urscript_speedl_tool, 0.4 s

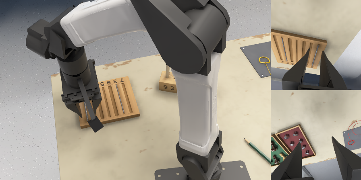R 686 513 621, 2 100 4, -100 3 -7, 75. L -138 608 475, -3 97 23, -97 3 -23, 30. Camera 648, -3 75 67, 100 4 0

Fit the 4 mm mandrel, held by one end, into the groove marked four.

speedl(in_tool([0.000, 0.000, 0.000, 0.00, 0.00, 0.00]), a=5) # right
rq_move(0) # right
speedl(in_tool([-0.013, 0.006, -0.135, -0.04, -0.03, 0.03]), a=5) # left
rq_move(0) # left
